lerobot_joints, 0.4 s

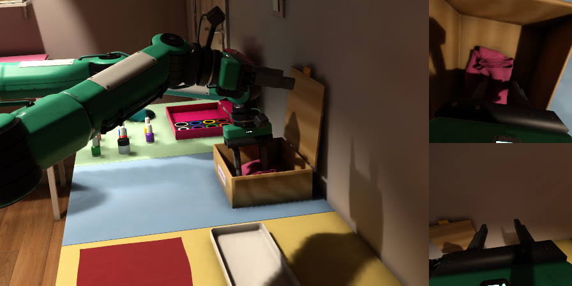R joints 103 50 -90 101 -147 55 -110, 786 -268 1096, 97 0 -23, 0 -100 0, 61. L joints 90 0 -92 38 94 -82 -52, 789 -3 808, 5 -10 -99, -100 0 -5, 49. Torso joints 468. Base. Camera 512 -1190 1312, 15 93 -33, 98 -17 -4
{"right_j1.pos": 103.2, "right_j2.pos": 49.6, "right_j3.pos": -90.0, "right_j4.pos": 100.5, "right_j5.pos": -147.3, "right_j6.pos": 55.4, "right_j7.pos": -109.9, "right_grip.pos": 56, "left_j1.pos": 89.9, "left_j2.pos": 0.1, "left_j3.pos": -92.2, "left_j4.pos": 38.1, "left_j5.pos": 94.2, "left_j6.pos": -82.5, "left_j7.pos": -52.5, "left_grip.pos": 45, "t1.pos": 467.6, "forward.pos": 0.0, "left.pos": 0.0, "turn_left.pos": 0.0}

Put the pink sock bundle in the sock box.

{"right_j1.pos": 103.1, "right_j2.pos": 49.7, "right_j3.pos": -90.0, "right_j4.pos": 100.6, "right_j5.pos": -147.4, "right_j6.pos": 55.5, "right_j7.pos": -109.8, "right_grip.pos": 56, "left_j1.pos": 91.0, "left_j2.pos": -0.6, "left_j3.pos": -91.3, "left_j4.pos": 36.7, "left_j5.pos": 94.5, "left_j6.pos": -84.4, "left_j7.pos": -53.0, "left_grip.pos": 48, "t1.pos": 467.2, "forward.pos": 0.0, "left.pos": 0.0, "turn_left.pos": 0.0}
